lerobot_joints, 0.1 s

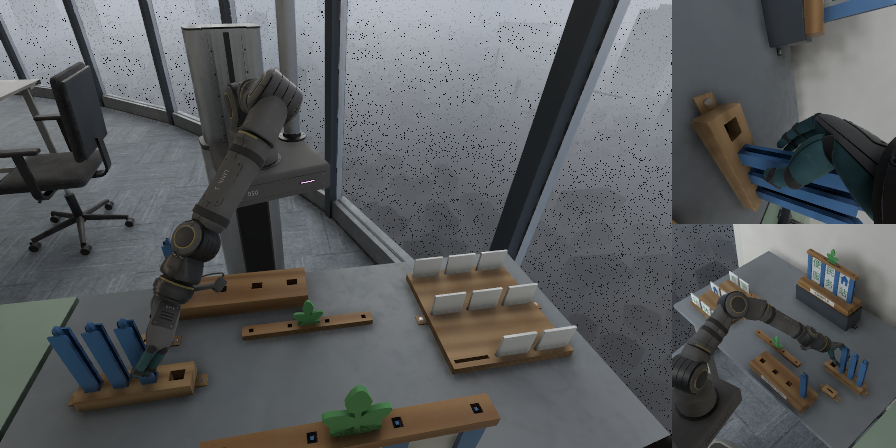R joints -5 68 -45 87 -39 -6 43, 532 -337 88, -16 -57 -81, 96 -28 0, 30, tips 13 18 105, 17 61 105, 3 60 105. Torso joints 585. Base. Camera 999 -217 625, -73 38 -57, 45 90 2
{"j1.pos": -4.5, "j2.pos": 68.3, "j3.pos": -44.9, "j4.pos": 86.6, "j5.pos": -39.4, "j6.pos": -5.5, "j7.pos": 42.7, "grip.pos": 38, "thumb_x.pos": 12.7, "thumb_y.pos": 17.8, "thumb_z.pos": 104.5, "index_x.pos": 17.2, "index_y.pos": 61.0, "index_z.pos": 105.1, "middle_x.pos": 3.5, "middle_y.pos": 60.5, "middle_z.pos": 105.1, "t1.pos": 584.7, "forward.pos": 0.0, "left.pos": 0.0, "turn_left.pos": 0.0}

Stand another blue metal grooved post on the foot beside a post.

{"j1.pos": -4.2, "j2.pos": 69.6, "j3.pos": -45.4, "j4.pos": 86.1, "j5.pos": -38.8, "j6.pos": -6.4, "j7.pos": 42.8, "grip.pos": 28, "thumb_x.pos": 12.7, "thumb_y.pos": 21.8, "thumb_z.pos": 104.5, "index_x.pos": 17.2, "index_y.pos": 57.0, "index_z.pos": 105.1, "middle_x.pos": 3.5, "middle_y.pos": 55.5, "middle_z.pos": 105.1, "t1.pos": 584.8, "forward.pos": 0.0, "left.pos": 0.0, "turn_left.pos": 0.0}
